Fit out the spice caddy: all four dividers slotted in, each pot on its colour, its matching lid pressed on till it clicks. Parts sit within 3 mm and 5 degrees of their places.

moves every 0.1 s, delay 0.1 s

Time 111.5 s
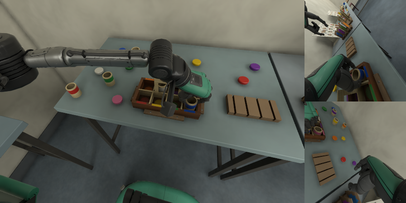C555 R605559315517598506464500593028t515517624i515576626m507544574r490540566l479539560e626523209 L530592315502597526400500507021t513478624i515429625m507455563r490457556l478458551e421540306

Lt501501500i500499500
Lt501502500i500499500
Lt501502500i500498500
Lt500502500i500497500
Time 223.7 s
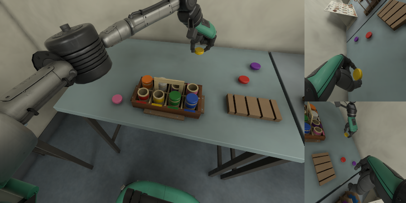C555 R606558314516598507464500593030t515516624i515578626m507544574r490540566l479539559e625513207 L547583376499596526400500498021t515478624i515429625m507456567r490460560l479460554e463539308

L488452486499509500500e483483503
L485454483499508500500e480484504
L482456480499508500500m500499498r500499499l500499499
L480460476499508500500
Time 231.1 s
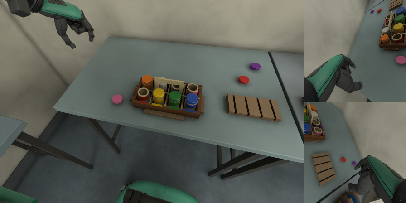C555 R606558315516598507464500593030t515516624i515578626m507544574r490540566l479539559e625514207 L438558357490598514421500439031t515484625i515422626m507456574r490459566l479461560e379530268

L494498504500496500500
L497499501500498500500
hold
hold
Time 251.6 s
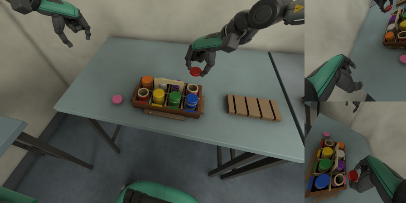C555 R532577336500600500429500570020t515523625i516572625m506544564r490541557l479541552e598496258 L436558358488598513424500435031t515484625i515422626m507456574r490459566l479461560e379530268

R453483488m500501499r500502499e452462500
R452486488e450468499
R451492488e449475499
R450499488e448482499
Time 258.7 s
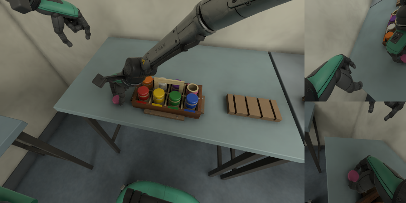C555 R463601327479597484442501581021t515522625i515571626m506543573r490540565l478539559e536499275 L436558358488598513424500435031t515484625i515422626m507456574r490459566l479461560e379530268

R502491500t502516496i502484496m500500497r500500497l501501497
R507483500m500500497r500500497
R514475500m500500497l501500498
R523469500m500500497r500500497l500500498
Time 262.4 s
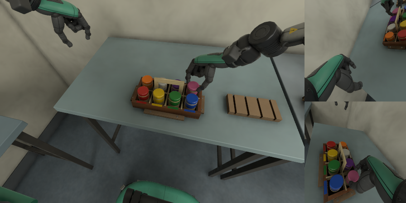C555 R533588329479597485441500581021t515522624i515571625m506545563r490542556l478542551e595494259 L436558358488598513424500435031t515484625i515422626m507456574r490459566l479461560e379530268

hold
R500499499
Rt500512498i501488498r500501500
Rt500504499i500496499
Rt500499500i500501500r500499500
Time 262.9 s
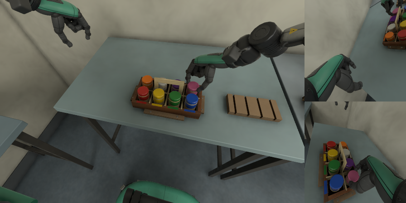C555 R533588329479597485441500581021t515522624i515571625m506545563r490542556l478542551e595494259 L436558358488598513424500435031t515484625i515422626m507456574r490459566l479461560e379530268

Rt500499500r500499500
Rt500498500i500502500
Rt500498500i500502500
Rt500495500i500505500m500499502r500500501l500499501
Rm500499505r500498503l500499503
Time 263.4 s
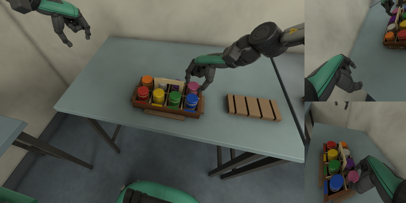C555 R533588329479597485441500581025t515519624i515574625m506545563r490542556l478542551e595494259 L436558358488598513424500435031t515484625i515422626m507456574r490459566l479461560e379530268

Rt500497500m500500506r500499506
Rm500500506l501499506
R500498500m500500506r500500503l501499504
R500491500501500500500m500499505r500500502l500500503
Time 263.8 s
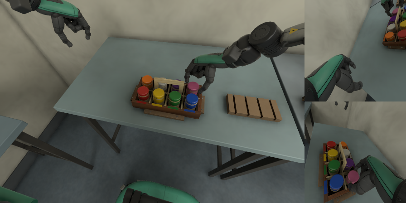C555 R533588329479597485441500581031t515516624i515578625m506545569r490541561l478540554e595494259 L436558358488598513424500435031t515484625i515422626m507456574r490459566l479461560e379530268

R500483500502499500500r500500502l500500502
R500480499506495499500r500500502
R501479498509491499500m500500501r500500502
R502480498510489499500r500500502l500500501e516503487
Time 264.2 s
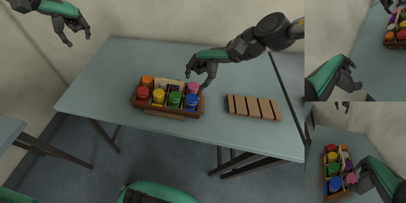C555 R533582329480597489438496579030t515515624i515578625m506544574r490541564l478540558e595491256 L436558358488598513424500435031t515484625i515422626m507456574r490459566l479461560e380530268

R502480498511490499500
R502481498511490499500
R501481498511490499500l501499501
R501483498509491499500
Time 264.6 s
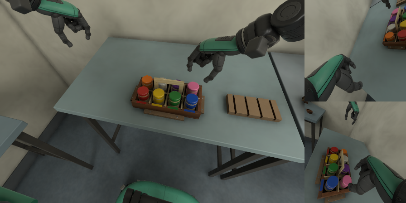C555 R534574329483598502427486567030t515515624i515578625m506544574r490540566l478540559e602492251 L436558358488598513424500435031t515484625i515422626m507456574r490459566l479461560e379530268

R502487498507493499500
R501491499505495500500
R501495500503497500500
hold
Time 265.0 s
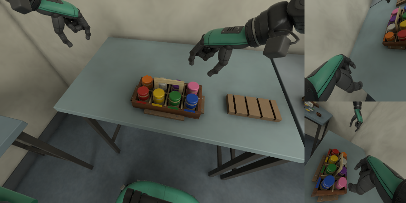C555 R535568328483598511420480556031t515515624i515578625m506544574r490540566l479539560e606493247 L436558358488598513424500435031t515484625i515422626m507456574r490459566l479461560e379530268

R500499500
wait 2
Rt505502501i500504500m500500501
Rt530517498i502522498m499499515r500499505l500500501
Rt550539486i505543489m497529545r498509534l500500513
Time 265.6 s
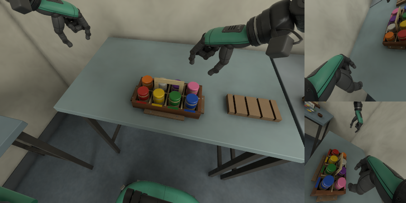C555 R535567328483598512419479555031t516516624i515578625m506544574r490540566l479539560e606493247 L436558358488598513424500435031t515484625i515422626m507456574r490459566l479461560e379530268

Rt548559468i508551480m497581544r494551554l493522540
Rt520567456i509542475m499602514r493595532l482563537
Rt492555461i507522483m501578486r495589502l482578513
Rt485530478i504510491r498552482l487558490
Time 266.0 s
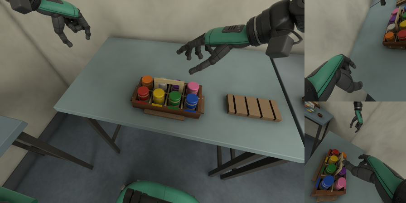C555 R535567328483598512419479555037t573572596i522632608m503615625r485587622l473559600e606493247 L436558358488598513424500435031t515484625i515422626m507456574r490459566l479461560e379530268

Rt491508496i501500501m500507494l496523488
Rt497493507i494478518m499478513r500494504
Rt494479512i491445529m499431515r502457516l501483509
Rt483466511i492420522m501404482r505414497l511441507
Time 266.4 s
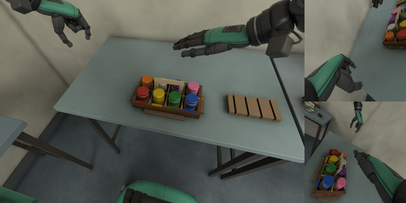C555 R535567328483598512419479555025t559600578i524636605m504643611r483637605l460617591e606493247 L436558358488598513424500435031t515484625i515422626m507456574r490459566l479461560e379530268

Rt471457501i498429507m503423455r507416461l517425479
Rt471463494i501457497m502464458r506448451l514444463
Rt480476495i501485497m501493481l509480462
Rt490488498i500496499m500498493
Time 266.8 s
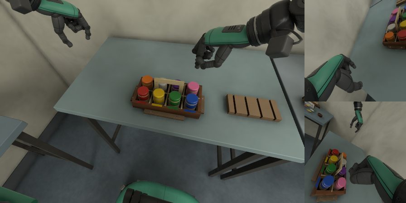C555 R535567328483598512419479555000t532557585i517552626m506544583r490542581l474541578e606493247 L436558358488598513424500435031t515484625i515422626m507456574r490459566l479461560e379530268

Rt497497497i500497499m500500495r500500494
R500503500t498499499m500500496r500501495
R500510500t499499498
R500517500t498499498
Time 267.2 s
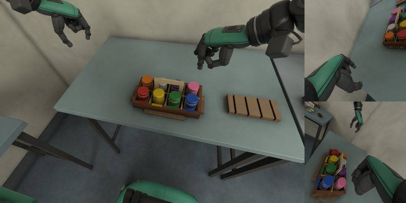C555 R535568328483598512419479555000t523545582i517548625m506543575r490540568l478539560e606494247 L436558358488598513424500435031t515484625i515422626m507456574r490459566l479461560e380530268

R500520500500499500500
R500521500
R500521500
R500521499
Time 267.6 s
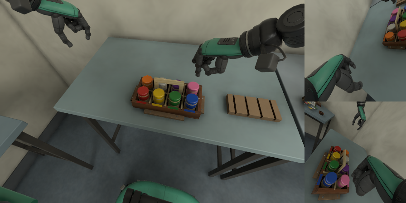C555 R535576329483598512419479555000t521544580i517548624m506544575r490541566l478539560e607498250 L436558358488598513424500435031t515484625i515422626m507456574r490459566l479461560e379530268

R500521499
R500518499
R500513500
R500509500
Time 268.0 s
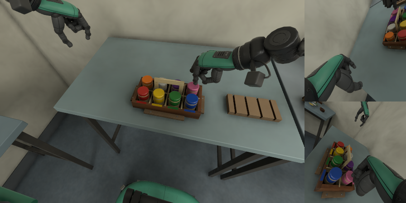C555 R535585328483598512419479555000t521544580i517548624m506544575r490541566l478539560e607503252 L436558358488598513424500435031t515484625i515422626m507456574r490459566l479461560e379530268

R501509499
R501510499
hold
hold
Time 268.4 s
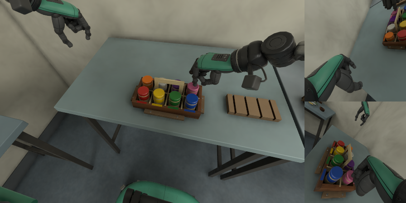C555 R535586329482598513419478554000t521544580i517547624m506543575r490541566l478539560e608504254 L436558358488598514424500435031t515484625i515422626m507456574r490459566l479461560e380530269

R501503499
R499497499
R491494502499496500500
R481491505499493500500
